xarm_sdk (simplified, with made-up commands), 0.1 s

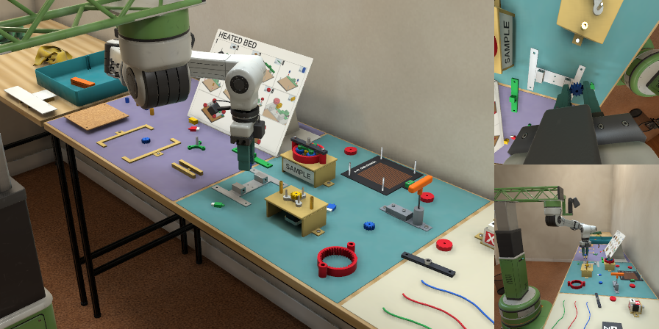R 597 44 116, 0 0 -100, -85 -52 0, 26. Base. Camera -407 -1126 934, 57 67 -47, 75 -66 -3
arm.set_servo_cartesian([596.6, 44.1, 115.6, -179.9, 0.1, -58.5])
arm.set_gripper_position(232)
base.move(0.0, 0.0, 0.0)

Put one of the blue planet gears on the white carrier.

arm.set_servo_cartesian([602.0, -11.8, 119.3, -179.9, 0.2, -59.0])
arm.set_gripper_position(0)
